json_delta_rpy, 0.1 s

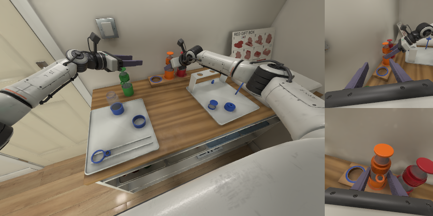R 787 -318 965, 77 13 -62, 16 -99 -1, 57. L 729 -86 1077, 45 -83 -32, -88 -48 0, 72. Base. Head -20 49. Camera 143 -27 1340, 62 -23 -75, -34 -94 0

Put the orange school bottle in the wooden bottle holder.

{"right": {"position": {"x": 0.4, "y": -0.2, "z": -3.5}, "grip": 0.37}}
